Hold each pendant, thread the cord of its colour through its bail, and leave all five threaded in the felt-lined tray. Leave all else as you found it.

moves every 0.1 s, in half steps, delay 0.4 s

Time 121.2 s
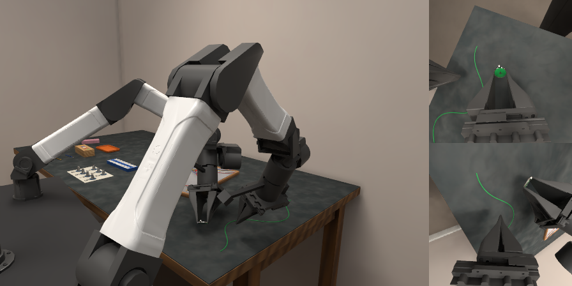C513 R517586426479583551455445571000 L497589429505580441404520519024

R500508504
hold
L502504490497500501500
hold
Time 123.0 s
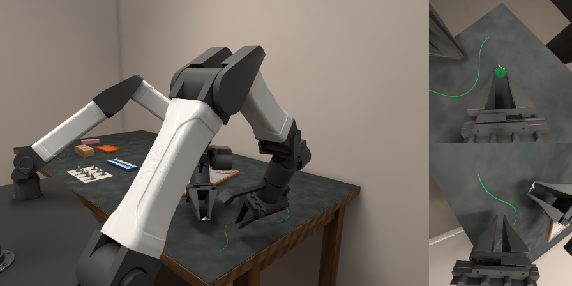C513 R515587425480587544447452570012 L496588431510576436401503488024

R485504480473444468500
R492502490482464481500
hold
hold
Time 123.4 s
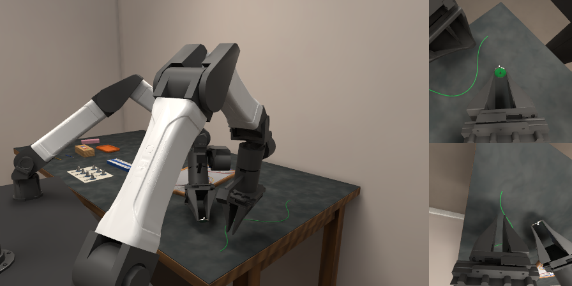C513 R510589419494599516411488544012 L496589431510576436401503487024

hold
R503498503504496500500
R504494506511496501500
R501500507513494500500
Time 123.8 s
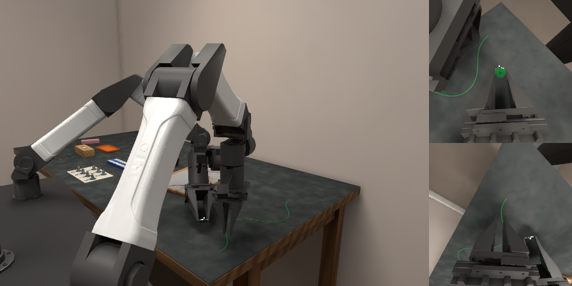C513 R508589417503600507403501526012 L495589431510576436401503487024

R502510505513492500500
R503526503510494502500
R502536501505496502500
R502532501
R501530498
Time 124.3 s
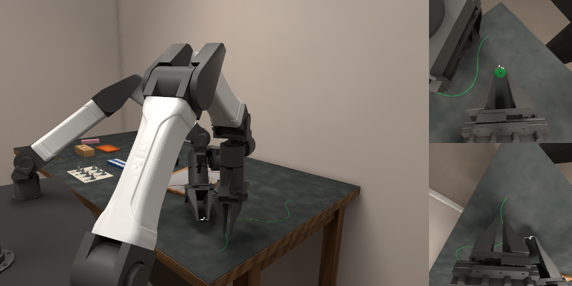C513 R508590417502599510403500524012 L495589431510576436401503487024

R498526495
hold
hold
hold
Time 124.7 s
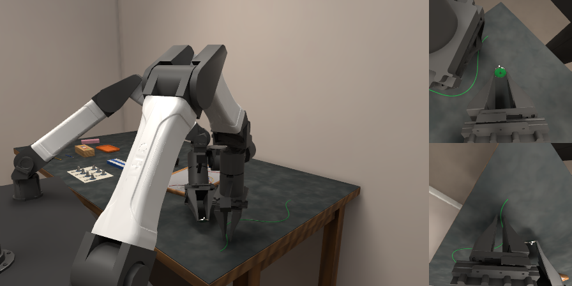C513 R509594418502599515402499521012 L495589431510576436401503487024

R494518484
R491520481
R493522481497500503500
R492526483
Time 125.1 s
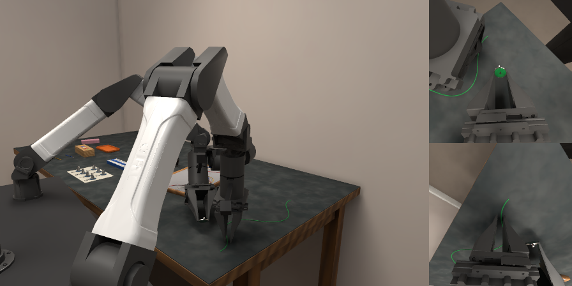C513 R509595419502599515402499522012 L495589431510576436401503487024

R492526483
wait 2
R492526483496500505494 L501494503501500498500
L500498500
hold
R492526483494500504495 L500498504501500498500
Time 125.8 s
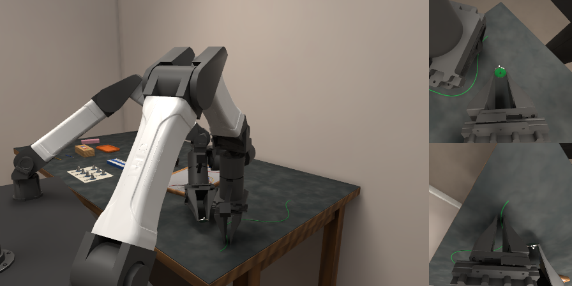C513 R509596418502599516402499522012 L495589431510576436401503487024

hold
R493520486496500505500 L500496500
R501494498503504503500 L507496494498502499500
R508466512509510504500 L514498489495502502500
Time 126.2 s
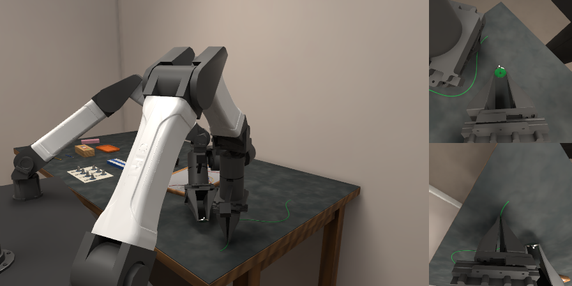C513 R509596418503599516402499522000 L495589431510576436401503487024

R513452519517528512500 L531500481493502501500
R519446526525546522500 L541506473493502501500
R525450531532562532500 L537510471
R527456532535570540500 L528512473495502502500
R528462535535574544500 L519508478
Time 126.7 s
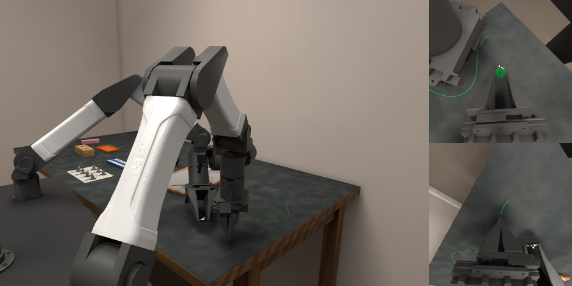C513 R509595418502599517403498523000 L496588430510576435401503488024

R527468532533574548500 L512506483
R522486523529572553500 L508504488
R516500518524566553500
R512502517518552543500
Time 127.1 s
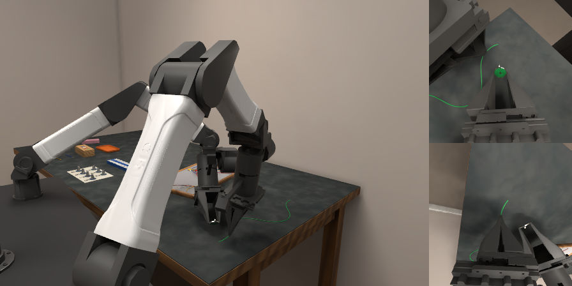C513 R512590421492595530417477551000 L502589427510574434401503489024

R509504515513534530500
R506508507507520519500
R498512499
hold
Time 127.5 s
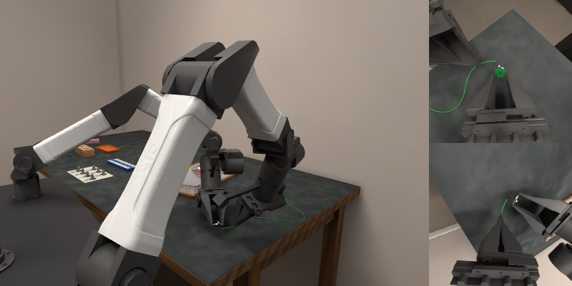C513 R516587426483584551456447572000 L504589426510574434401503489024

hold
R494504489499500502500
R492494483501500498500
R488490483
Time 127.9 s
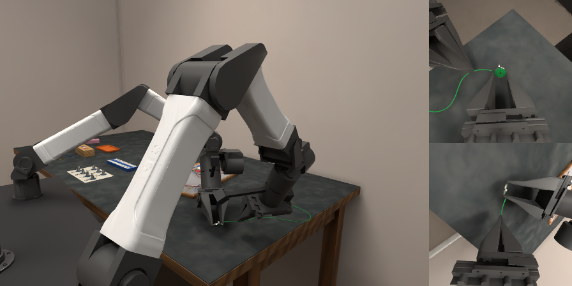C513 R517586428481578560473438574000 L504589426510574434401504489024

R490486489
R497484497
hold
hold
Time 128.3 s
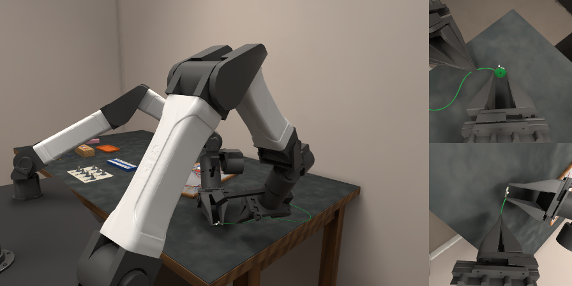C513 R516587427481579559474438574000 L504589426510574434401504489024

hold
R502492501503502499500 L496502494497502501500
R501494503500504500500 L494500493497504501500
L493498492
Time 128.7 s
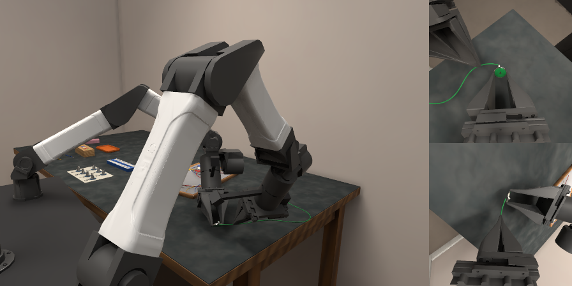C513 R514586425481579559474438574000 L504589426510574434401504489024

R503492503502506501500 L494498493497504501500
hold
hold
L501498494498502499500
hold
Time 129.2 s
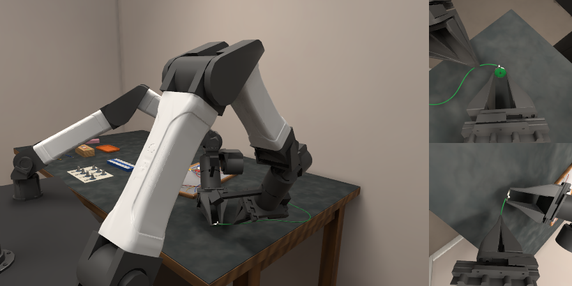C513 R514586425481579559475438575000 L503589426509574434401503490024

hold
R497492501503498499500 L500498496
R495492502504496500500 L498498495499504497500
R493490501506496501500 L498498495
R493490501505496502500
hold
R495492502
hold
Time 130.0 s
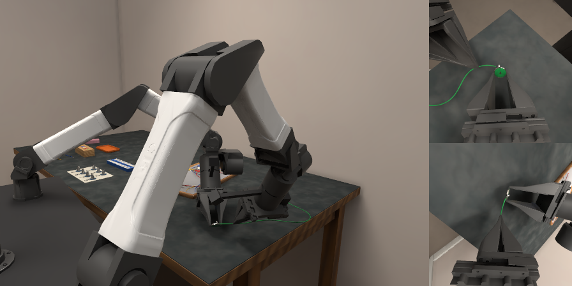C513 R514586426480578559476438574000 L503589426509574434400504491024

hold
R497494501502500501500 L502498496500502496500
R497494501501502503500 L505498498501502494500
R497494501 L510498498501502494500
R495496502501502503500 L511498496501502494500
R497496501 L516500494
L519504491499500497500
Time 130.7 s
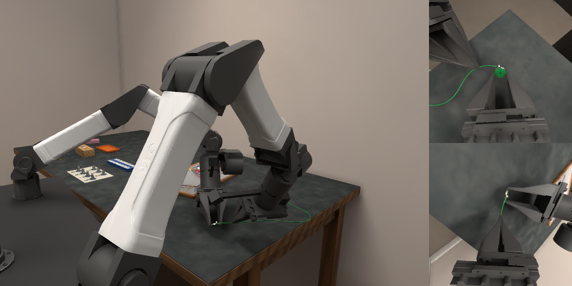C513 R513586426479577560476437573000 L503589426509574434400505492024

L524508491
L525510494
L524510496
L521510497
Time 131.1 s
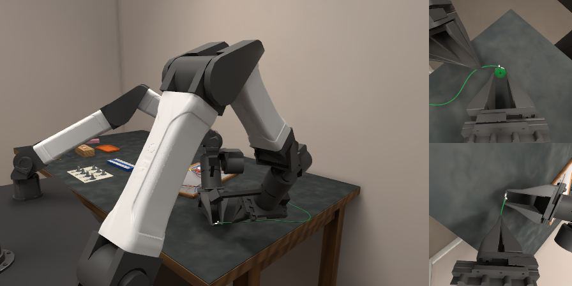C513 R513586426479577560477437574000 L504589426510574434401507492024

L513508495
hold
hold
hold
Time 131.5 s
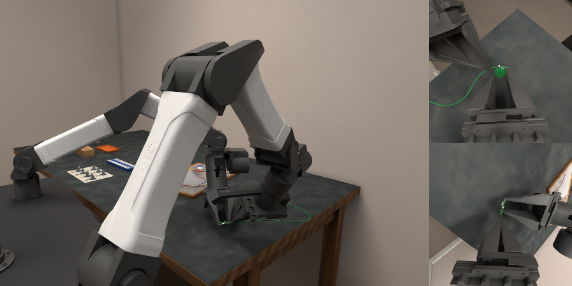C513 R513585426479577560477437574000 L509589426512574434401508492024

R499496502500500500516
R500498500501500498500
R500494496
R497490492
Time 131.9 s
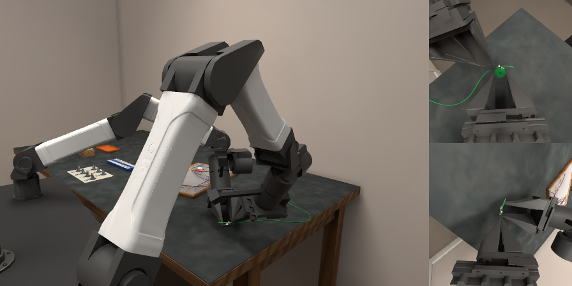C513 R513585426479577560477437574000 L511589426512574434401508492024

hold
hold
hold
R493488497503508493500
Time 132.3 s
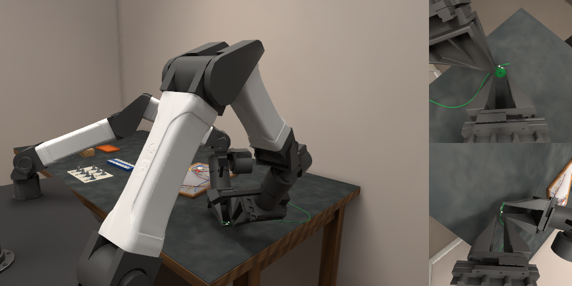C513 R514585426479577560477437574016 L511589426512574434401508492024

R487484494505516485500
R478480490507530475500
R472476489508538468500
R468476488510538469500
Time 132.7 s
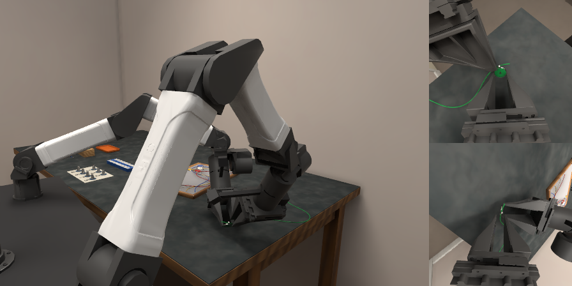C513 R513585425479577560477437574016 L511589426512574434401508492024

R475480488510532474500
R486486492506522481500
hold
hold
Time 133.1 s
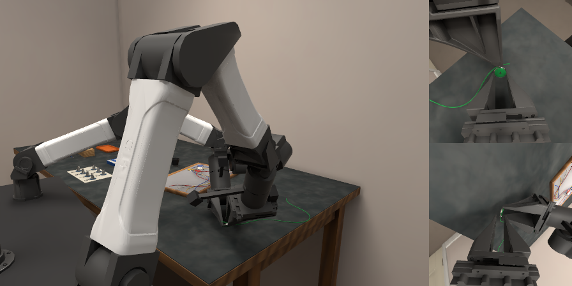C513 R509582424501577564482437576016 L511589426512574434401508492024

hold
R499500511503500499500
R501506518
R501512522500502500500
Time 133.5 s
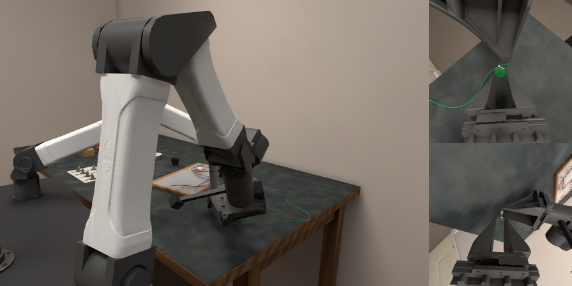C513 R507581422516575564485437576016 L511589426512574434401508492024

R500516524
R502510521
R503504517501500498500
hold
hold
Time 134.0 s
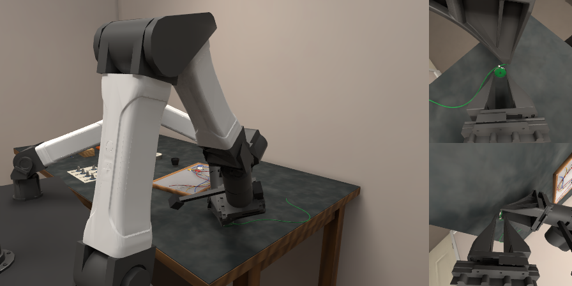C513 R506582423516575565485437576016 L511589426512574434401508492024

R503500508
R503500508501500498484
hold
hold
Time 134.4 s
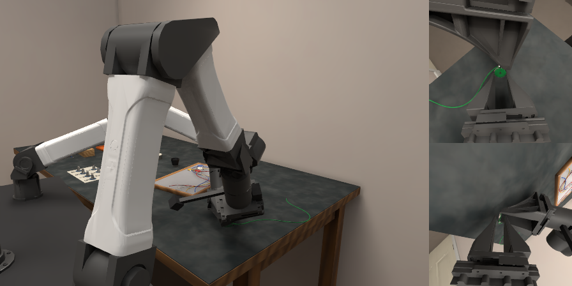C513 R506583425516575564485438577016 L511589426512574434401508492024

R503500508
R499498506
R490494502503500497500
R479494497
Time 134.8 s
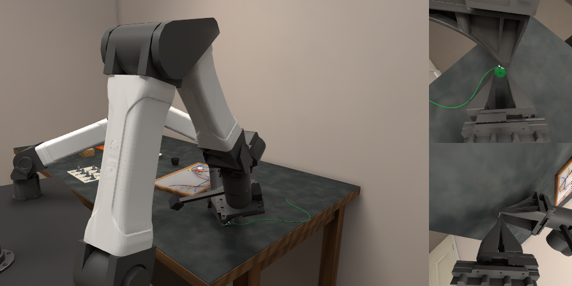C513 R506583425516575564485438577000 L511589426512574434401508492024

R467494491
R462494492
R468492494
R479492497
hold
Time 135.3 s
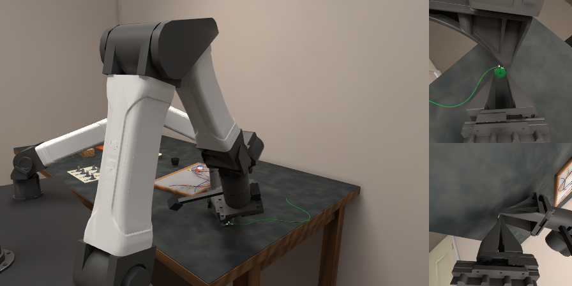C513 R505583425516575565485437576000 L511589426512574434401508492024

R496494500
hold
R497494501
R495496506499496497500 L496498509503498503500
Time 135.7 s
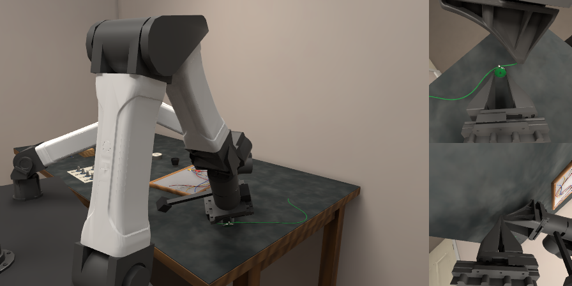C513 R500583424516575564484437576000 L511589426512574434401508492024

R490500513494490495500 L491482535508492501500
R484500526487478490500 L478464567514484502500
R478500538481468485500 L469446602520474505500
R471500544478460481500 L462436626524468504500
R466502542474456479500 L458438635526464505500
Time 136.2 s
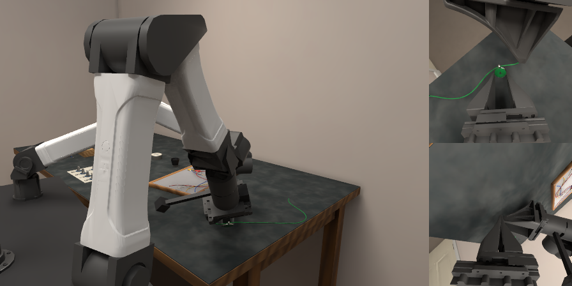C513 R499583424516575564484438576000 L511589427512574434401508491024

R462504540473454481500 L452450634526462510500
R460504539473454481500 L449466635525462512500
R459504541475452482500 L449476637526462514500
R459502541476450480500 L447482641526462514500
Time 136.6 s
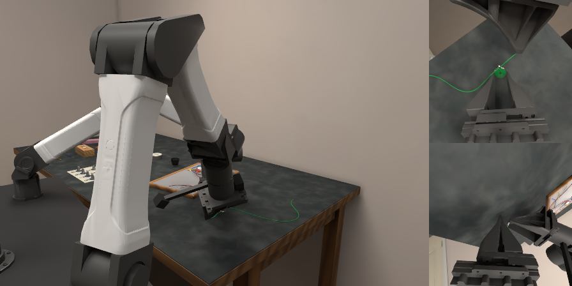C513 R495583429512579560467446577000 L505584440515581443402505480024

R461502542476450480500 L449482646526460514500
R462502540476450480500 L453482652525460512500
R460504539477450483500 L451492651525460513500
R460506539477448483500 L450508649523460517500
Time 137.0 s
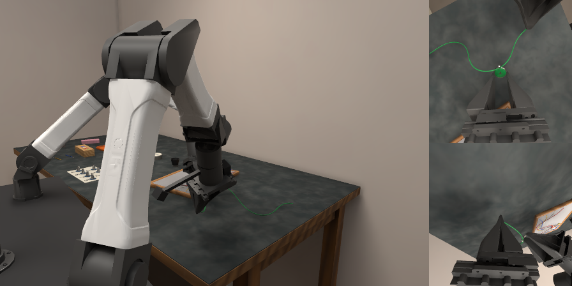C513 R489582436506586551442462572000 L498579463520589460408503460024

R460506539477448483500 L452514645525458518500
R460506539477448483500 L453520646523458517500
R460506543480452486500 L450532644522460519500
R461508552487458490500 L449542641520460520500
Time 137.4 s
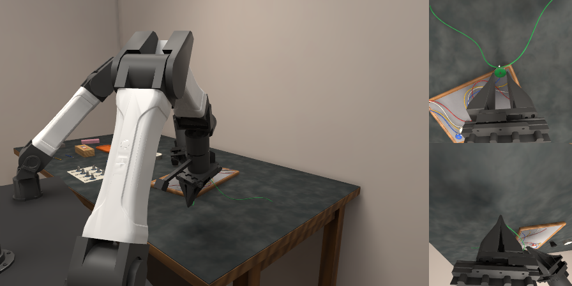C513 R482582444502591541419477555000 L489578488519596478419503441024

R468508575502476496500 L452546630518462519500
R478508606523500508500 L457546614516466518500
R486508617535518516500 L466536588513474515500
R485510605535522520500 L478524558508482510500
